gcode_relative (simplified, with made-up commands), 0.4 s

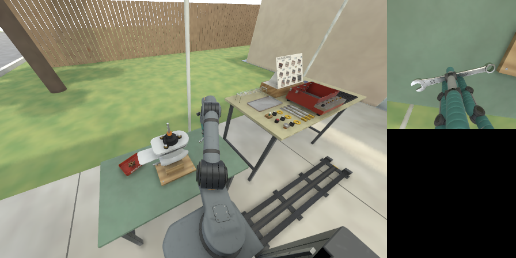R 633 -292 128, -1 0 -100, -85 52 1, 21. Base. Camera 15 130 860, 66 -34 -67, -45 -89 0

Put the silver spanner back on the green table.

G91 G1 X0.9 Y1.9 Z-45.7 A0.0 B-0.3 C7.3 S0.3
